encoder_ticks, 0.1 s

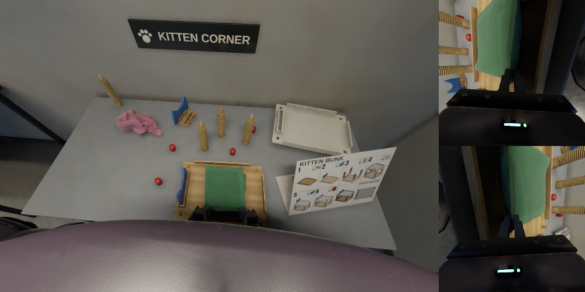R joints 4 35 -90 84 42 -21 -33, 299 -75 48, 67 28 -68, 71 2 71, 9. L joints -24 22 -49 86 28 -10 -60, 292 73 49, 69 -22 -69, -71 -3 -70, 8. Torso joints 942. Base. Camera 120 6 878, 52 5 -85, 10 -100 0
2098,2441,1023,3000,2525,1804,1670,9,1775,2297,1493,3022,2370,1935,1370,8,942,0,0,2048

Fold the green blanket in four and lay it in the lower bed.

2096,2441,1023,2999,2528,1804,1669,7,1772,2297,1492,3023,2373,1937,1368,6,942,0,0,2048
